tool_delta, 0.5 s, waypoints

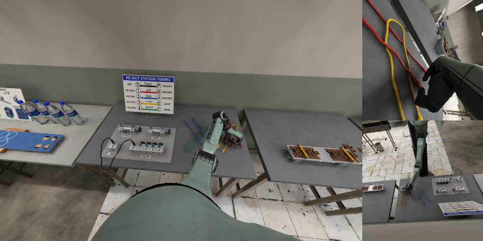R 375 783 462, 1 91 -41, 100 -3 -4, 11, tips 22 35 129, 23 78 131, 8 53 90, -14 49 80. Base. Head -15 48. Camera 799, 0 74 67, 100 0 0

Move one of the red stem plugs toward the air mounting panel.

R506501513500501500499t499500500i500500500m500500500r500500500 B500500500
